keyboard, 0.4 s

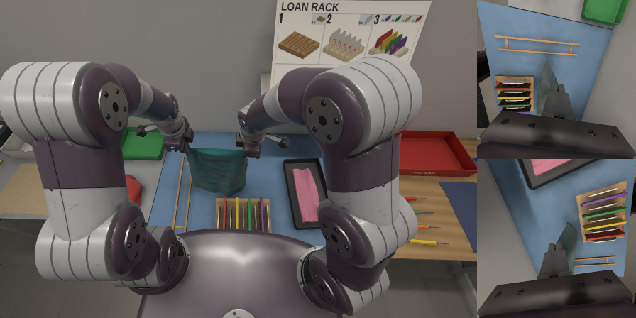R 41 572 392, 1 97 22, -8 22 -97, 2. L -178 571 408, 1 98 17, 8 -17 98, 2. Base. Head 5 57. Camera 1675, 0 84 54, 100 0 0

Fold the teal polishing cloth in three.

R> d3 f19 w42 i8 l1 x2 L> d3 f18 w43 i3 x2
